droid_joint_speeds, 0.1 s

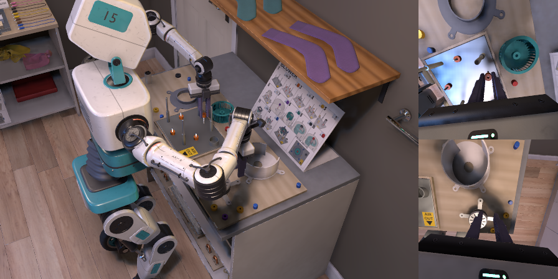R joints 117 72 -112 119 -81 90 -130, 380 -330 946, 0 0 -100, -8 -100 0, 31. L joints 106 23 -114 99 -77 71 -32, 448 83 881, 0 0 -100, 98 -21 0, 19. Torso joints 333. Base. Camera -227 -1247 2142, 34 64 -69, 89 -46 0

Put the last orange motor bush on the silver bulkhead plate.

[0.00, 0.00, 0.00, 0.00, 0.00, 0.00, 0.00, 0.76, -0.04, -0.01, -0.02, -0.01, -0.04, -0.04, 0.01, 1.00, 0.000, 0.000, 0.000, 0.00]
